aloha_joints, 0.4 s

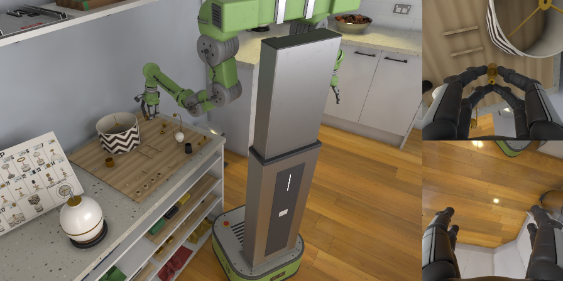R joints 66 -13 44 79 55 -141 -57, 233 -542 900, 0 0 -100, 71 71 0, 126, tips 18 -74 147, 18 74 147, -18 74 147, -18 -74 147. L joints 24 -10 51 67 130 123 -52, 479 405 920, 9 17 -98, 95 27 13, 12, tips 18 13 146, 18 -15 146, -18 -4 146, -18 7 146. Torso joints 790. Base. Camera -824 636 1734, 73 -32 -61, -42 -91 -3
[0.414, -0.178, 0.890, 1.174, 2.272, 2.148, -0.900, 0.10, 0.018, 0.013, 0.146, 0.018, -0.015, 0.146, -0.018, -0.004, 0.146, -0.018, 0.007, 0.146, 1.158, -0.232, 0.761, 1.377, 0.957, -2.462, -0.988, 1.00, 0.018, -0.074, 0.147, 0.018, 0.074, 0.147, -0.018, 0.074, 0.147, -0.018, -0.074, 0.147, 0.790, 0.000, 0.000, 0.000]

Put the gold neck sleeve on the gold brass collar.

[0.555, -0.181, 0.914, 1.216, 2.269, 2.157, -0.865, 0.00, 0.018, 0.004, 0.143, 0.018, -0.001, 0.142, -0.018, 0.008, 0.140, -0.018, -0.004, 0.140, 1.157, -0.231, 0.760, 1.377, 0.956, -2.462, -0.987, 1.00, 0.018, -0.074, 0.147, 0.018, 0.074, 0.147, -0.018, 0.074, 0.147, -0.018, -0.074, 0.147, 0.790, 0.000, 0.000, 0.000]
